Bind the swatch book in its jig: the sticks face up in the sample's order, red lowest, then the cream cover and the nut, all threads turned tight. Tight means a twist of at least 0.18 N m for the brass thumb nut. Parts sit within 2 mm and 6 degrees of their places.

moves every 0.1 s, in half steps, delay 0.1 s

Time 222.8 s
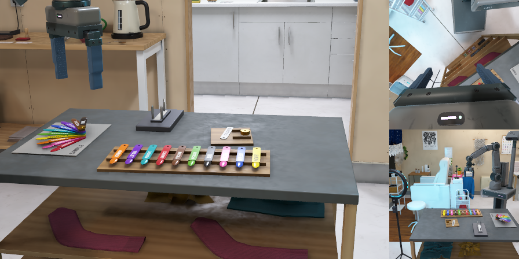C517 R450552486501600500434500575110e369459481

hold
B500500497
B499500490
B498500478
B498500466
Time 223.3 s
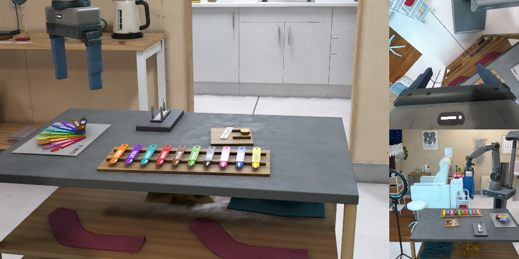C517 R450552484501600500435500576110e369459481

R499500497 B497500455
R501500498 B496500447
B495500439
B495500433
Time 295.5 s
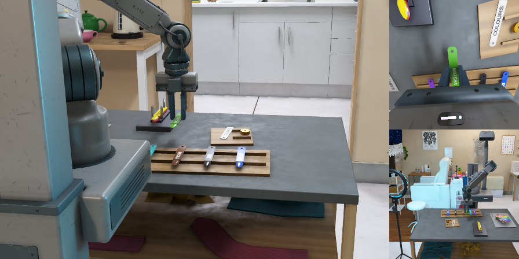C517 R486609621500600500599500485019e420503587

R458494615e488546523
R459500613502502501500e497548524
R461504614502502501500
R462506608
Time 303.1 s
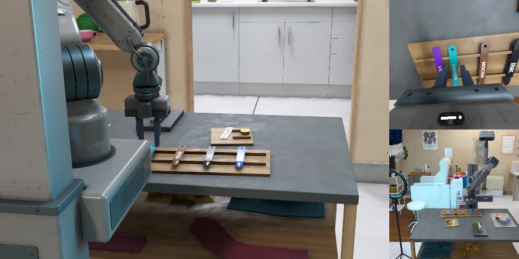C517 R469619590500600500599500486031e412494577

R500524500
R500514500
R500506500
hold
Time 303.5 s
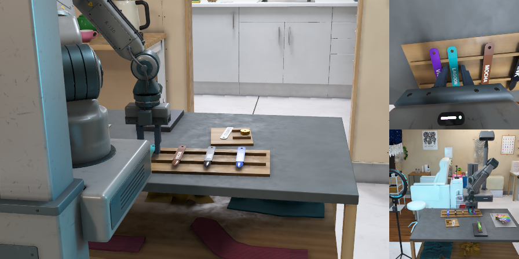C517 R469624590500600500599500486031e414497581

hold
R500500500500498500481
hold
R500500500500500500500
hold
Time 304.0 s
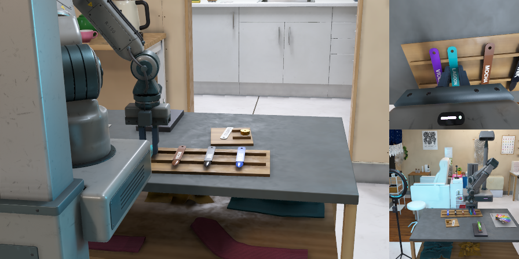C517 R469624590500600500599500487019e414497581

hold
R500498500500500500491
hold
R500500500
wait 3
R500484500
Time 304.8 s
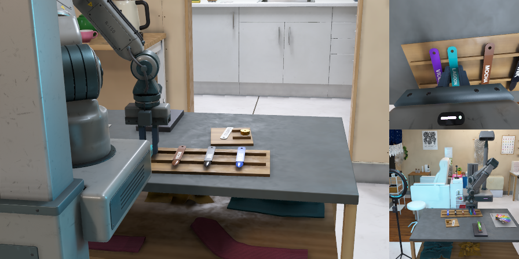C517 R469624590500600500599500487019e414497581

R500464504
R501446531e477478472
R500440563500502500500e470490480
R500454595e472512500
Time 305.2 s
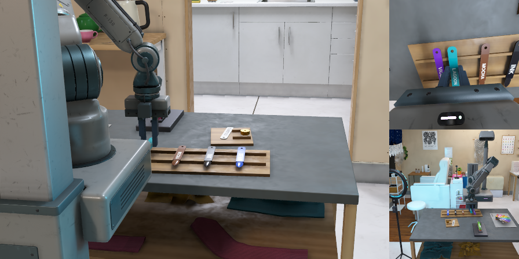C517 R469617592500600500599500487019e412494577

R502470615500502500500e482532519
R503480625500504500500e492544530
R500482626e500546535
R500486626503504499500e508548537
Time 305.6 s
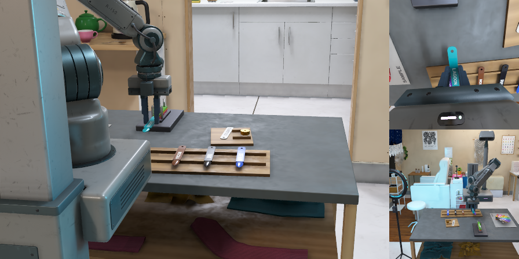C517 R469609615500600499599500485019e407499580

R500490626e516552540
R501498628502502501500e526560543
R499502627502502501500
R500506621502504501500
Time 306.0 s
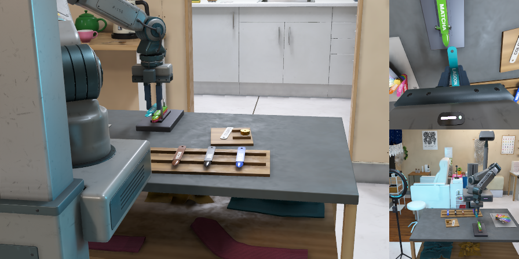C517 R468607642500600499599500483019e410511588

R500506609
R501506582
R501504554
R501502526
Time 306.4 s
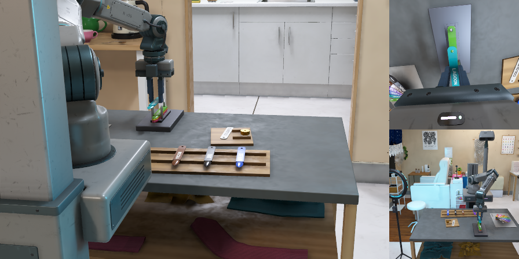C517 R468608664500600499598500481019e420523596

hold
hold
hold
hold
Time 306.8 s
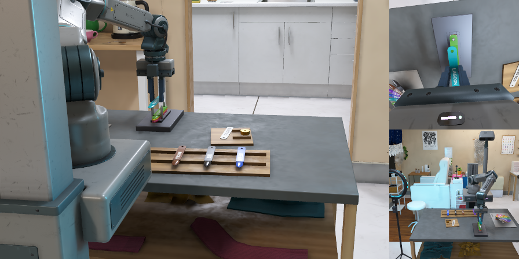C517 R468609667499600500598501481019e422525597

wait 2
R506500510
R509500519
R512504523
R509504519
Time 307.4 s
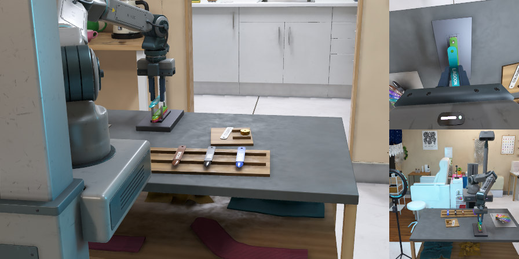C517 R469609669500600500598500481019e424527598

R506506513
R502506508
R500506504
R500504500
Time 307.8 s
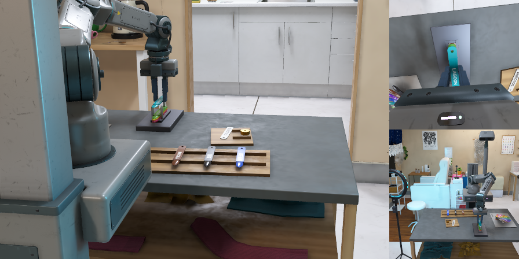C517 R471610673499600500598501481019e427530599

hold
R500500500
hold
hold
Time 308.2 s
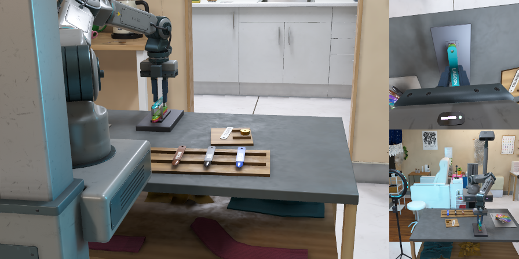C517 R471610673499600500598501481019e427530600

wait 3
R500502500
R500504500
R500504500
R501506498
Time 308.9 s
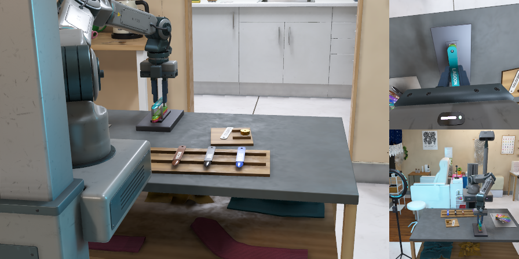C517 R471611673499600500598501481019e427530600

R501512498
R500518500
R500522500
R500524500
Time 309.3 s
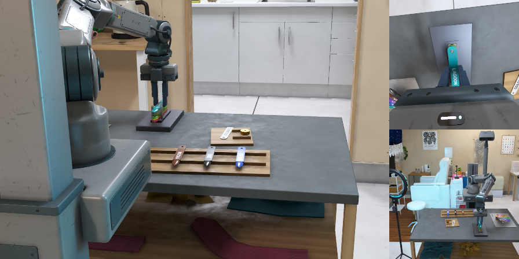C517 R471614673499600500598501481019e427531600

R500520500
R500512500
R500506500
Re495510501
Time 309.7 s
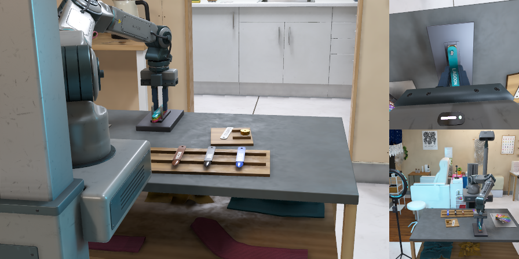C517 R471618673499600500598501481019e427533600

hold
hold
R500500500498500499512
hold
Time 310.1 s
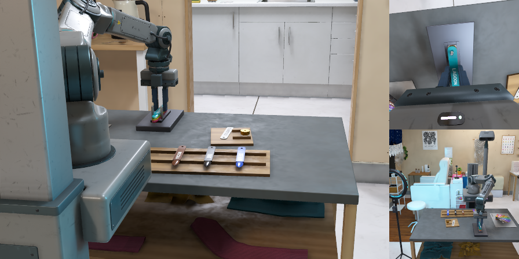C517 R471618673499600500598501481019e427535601

hold
hold
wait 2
R500482500
R503464495
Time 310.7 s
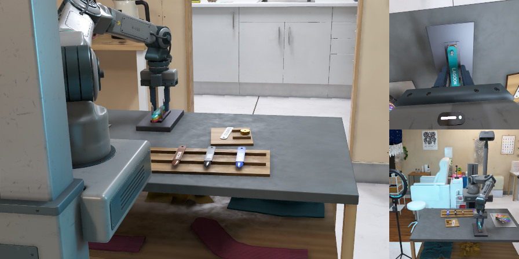C517 R471618673500600499598500481031e427535601

R517446471
R536444442
R554460416
R564486399500498500500
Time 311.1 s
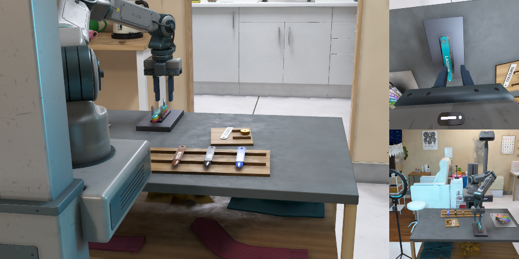C517 R476607665500600500598500481031e425526598

R570498390
R569500387500498500500e510454483
R569500387500498500500e518460485
R570500390e527464486
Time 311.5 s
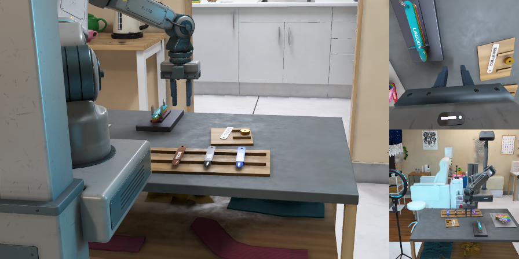C517 R490606642500600501598500482031e425514594

R570500390498498499500e536466486
R571502388498496499500e542470488
R570506390e550474490
R570512390499498502500e556480491
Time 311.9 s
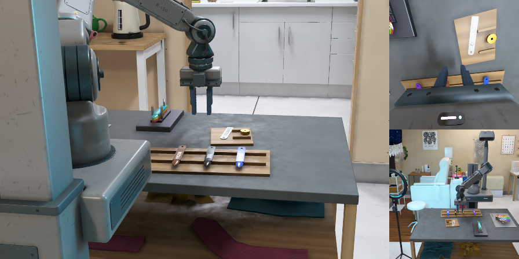C517 R505607618500600500599500485031e432506590

R569522392499498502500
R568528394
R562532399498498499500
R557532408
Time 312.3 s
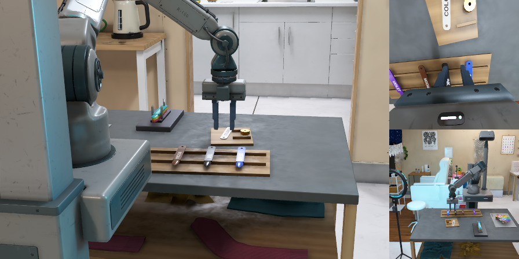C517 R520611596500600500599501486031e446503589

R543526430
R529516455
R512508479
hold
